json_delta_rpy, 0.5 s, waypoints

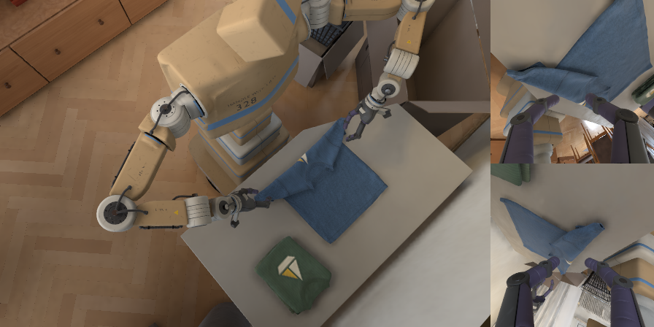R 336 -195 835, 15 65 -75, -88 -26 -40, 39, tips 0 -28 146, 0 28 147. L 365 195 832, 3 -45 -89, 72 -61 33, 40, tips 0 29 146, 0 -28 146. Base. Camera 464 -358 1941, -22 17 -96, 65 76 -2

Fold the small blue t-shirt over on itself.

{"right": {"position": {"x": 0.1, "y": -0.7, "z": 0.0}, "thumb": {"thumb_x": 0.0, "thumb_y": 0.8, "thumb_z": -0.1}, "index": {"index_x": 0.0, "index_y": 0.2, "index_z": 0.0}}, "left": {"position": {"x": 32.6, "y": -65.6, "z": -16.3}, "rotation": {"roll": 20.6, "pitch": -0.9, "yaw": -25.5}, "grip": 0.33, "thumb": {"thumb_x": 0.0, "thumb_y": 1.0, "thumb_z": 0.0}, "index": {"index_x": 0.0, "index_y": 0.2, "index_z": 0.0}}}
